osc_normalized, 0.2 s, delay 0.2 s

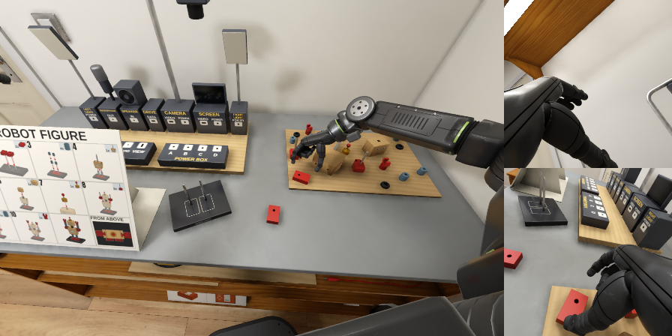R 501 -263 905, -31 25 -92, 63 78 0, 40, tips 13 3 104, 13 75 105, 5 37 63, -8 34 55, -18 33 50. L 520 281 1261, 87 -26 -41, -43 -4 -90, 81, tips 13 10 103, 18 -89 104, 3 -90 105, -11 -90 102, -24 -88 86. Base. Head -12 48. Camera 130 -17 1351, 65 -14 -74, -21 -98 0

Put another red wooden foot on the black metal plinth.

[0.000, 0.001, -0.133, 0.000, 0.000, 0.000, 0.00, 0.000, 0.000, 0.000, 0.000, 0.000, 0.000, 0.000, 0.000, 0.000, 0.000, 0.000, 0.000, 0.000, 0.000, 0.000, 0.000, 0.000, 0.000, 0.000, 0.000, 0.000, -1.00, 0.000, 0.000, 0.000, 0.000, 0.000, 0.000, 0.000, 0.000, 0.000, 0.000, 0.000, 0.000, 0.000, 0.000, 0.000, 0.000, 0.000, 0.000, 0.000, 0.000]
